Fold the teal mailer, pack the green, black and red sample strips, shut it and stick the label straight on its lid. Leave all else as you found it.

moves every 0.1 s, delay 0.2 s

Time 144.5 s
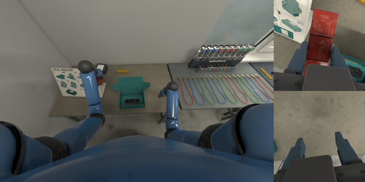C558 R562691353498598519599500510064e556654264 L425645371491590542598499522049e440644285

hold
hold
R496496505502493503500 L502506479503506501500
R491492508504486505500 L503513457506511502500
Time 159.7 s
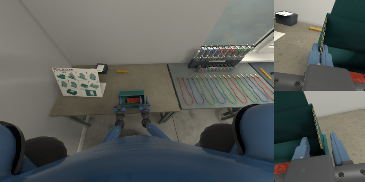C558 R516687352494501600600502506045e566653237 L462687348490501600600498510006e438653223

R504502470488500499500
R509500467486499496500
R515494477489496491500
R518489489492494488500
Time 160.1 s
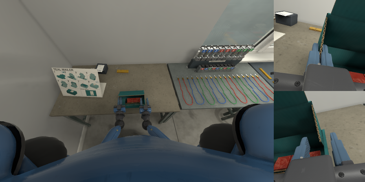C558 R517688344494510599600502506045e572652233 L462687348490501600600498510006e439653223

R520487496495493486500
R518486499496492486500
R514485500497493487500
R511485501497494488500
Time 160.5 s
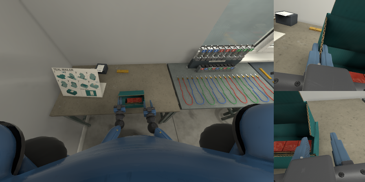C558 R525684338490524596598486514045e578647221 L462687348490501600600498510006e438653223

R509485502497494488500
R505483504497493487500
R502482505497493487500
R499479506496493486500
